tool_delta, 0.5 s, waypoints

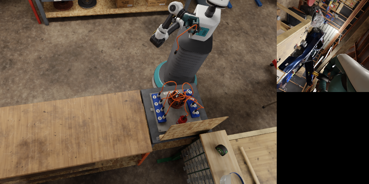R 470 986 948, 15 15 -98, 99 0 16, 2, tips 17 35 105, 19 59 107, 7 45 63, -10 43 56, -22 41 51. Base. Camera 2387, 9 89 45, 100 -10 0

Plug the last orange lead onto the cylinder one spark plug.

R500498501500500500498t504526484i508469471m500500500r500500500l501500500 B485597450
